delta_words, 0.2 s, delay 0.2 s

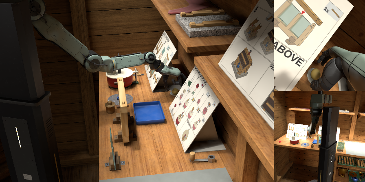R 191 899 1850, 17 98 2, 98 -17 10, 69, tips 20 11 149, 31 99 150, 8 99 150, -13 48 79. Base. Camera 954, -2 44 90, 100 4 0

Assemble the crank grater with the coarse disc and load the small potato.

R down 13 near 1 close 14t500506500i500492500m500492500r500500499 B500500500
